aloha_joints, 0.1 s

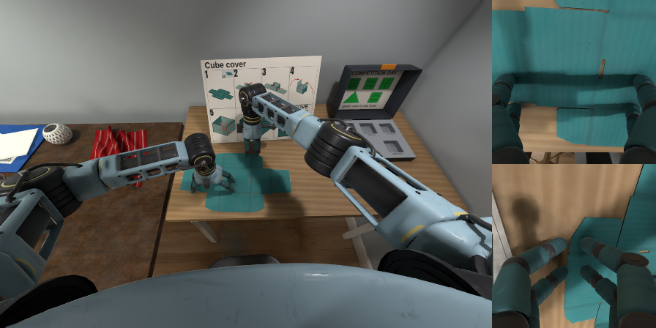R joints 67 -2 -70 32 -112 92 32, 537 -54 22, -24 1 -97, -97 0 24, 14, tips 19 -15 131, 19 15 131, -19 15 131, -19 -15 131. L joints 58 35 -85 107 -120 84 -21, 401 94 11, 3 0 -100, -5 -100 0, 112, tips 19 71 128, 19 -71 128, -19 -71 128, -19 70 129. Torso joints 670. Base. Head -4 58. Camera 121 -3 596, 53 -4 -85, -7 -100 0
[1.020, 0.615, -1.487, 1.867, -2.099, 1.468, -0.358, 1.00, 0.019, 0.071, 0.128, 0.019, -0.071, 0.128, -0.019, -0.071, 0.128, -0.019, 0.070, 0.129, 1.163, -0.038, -1.224, 0.565, -1.947, 1.604, 0.561, 0.12, 0.019, -0.015, 0.131, 0.019, 0.015, 0.131, -0.019, 0.015, 0.131, -0.019, -0.015, 0.131, 0.670, 0.000, 0.000, 0.000, -0.069, 1.012]

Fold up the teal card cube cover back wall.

[1.013, 0.506, -1.501, 1.801, -2.105, 1.521, -0.265, 1.00, 0.019, 0.071, 0.128, 0.019, -0.071, 0.128, -0.019, -0.071, 0.128, -0.019, 0.068, 0.130, 1.160, -0.069, -1.230, 0.500, -1.951, 1.575, 0.532, 0.12, 0.019, -0.015, 0.130, 0.019, 0.014, 0.131, -0.019, 0.015, 0.131, -0.019, -0.014, 0.131, 0.670, 0.000, 0.000, 0.000, -0.069, 1.011]
